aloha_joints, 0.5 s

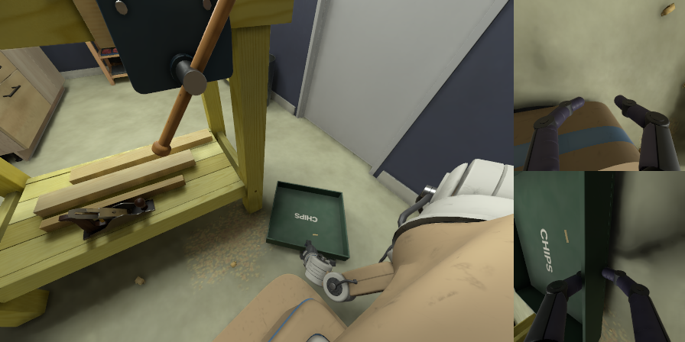R joints 7 25 -52 75 46 -46 -105, 248 -380 69, 33 -42 -85, -51 67 -53, 5, tips 0 -10 146, 0 11 147. L joints 0 56 -68 115 31 -48 -128, 168 317 157, 27 0 -96, 96 0 27, 45, tips 0 31 146, 0 -31 147. Torso joints 23. Base. Head -40 48. Camera 199 -51 878, 51 -43 -74, -64 -77 0
[0.008, 0.972, -1.188, 2.005, 0.549, -0.844, -2.227, 0.36, 0.000, 0.031, 0.146, 0.000, -0.031, 0.147, 0.119, 0.432, -0.916, 1.308, 0.801, -0.805, -1.831, 0.04, 0.000, -0.010, 0.146, 0.000, 0.011, 0.147, 0.023, 0.000, 0.000, 0.000, -0.697, 0.836]

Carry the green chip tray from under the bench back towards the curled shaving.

[0.009, 0.971, -1.187, 2.004, 0.548, -0.845, -2.226, 0.36, 0.000, 0.031, 0.146, 0.000, -0.031, 0.147, 0.133, 0.403, -0.957, 1.261, 0.887, -0.790, -1.867, 0.00, 0.000, 0.018, 0.127, 0.000, -0.025, 0.127, 0.023, 0.016, -0.143, 0.167, -0.696, 0.836]
